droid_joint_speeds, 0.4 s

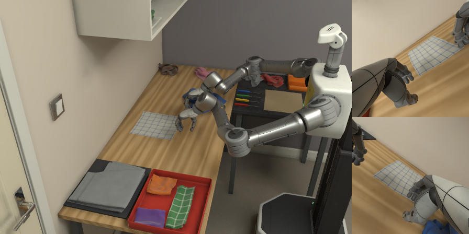R joints 63 46 -68 101 41 -70 74, 734 -138 107, 0 5 -100, 100 0 0, 38, tips 14 23 134, 25 78 135, 7 78 135, -11 79 131. L joints 64 37 -66 98 38 -77 76, 729 67 108, 0 -5 -100, -100 0 0, 38, tips 14 -23 134, 25 -78 135, 6 -78 135, -11 -78 132. Torso joints 679. Base. Camera 386 1668 1195, 21 -82 -53, -97 -25 0

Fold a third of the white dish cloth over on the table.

[0.03, -0.09, -0.01, -0.44, 0.11, 0.34, -0.19, 0.63, 0.000, 0.000, 0.000, 0.000, 0.000, 0.000, 0.000, 0.000, 0.000, 0.000, 0.000, 0.000, 0.09, -0.22, -0.04, -0.51, 0.06, 0.30, -0.11, 0.63, 0.000, 0.000, 0.000, 0.000, 0.000, 0.000, 0.000, 0.000, 0.000, 0.000, 0.000, 0.000, -0.002, 0.000, 0.000, 0.000]
